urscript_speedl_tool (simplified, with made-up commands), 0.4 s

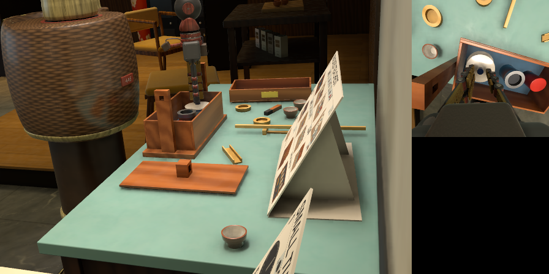R -67 423 1504, 0 100 0, 1 0 -100, 30. Base. Camera 1313, -3 35 93, 100 9 0

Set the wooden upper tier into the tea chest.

speedl(in_tool([0.006, -0.010, -0.139, 0.00, 0.00, 0.00]), a=5)
rq_move(196)
set_base([0.000, 0.000, 0.000])
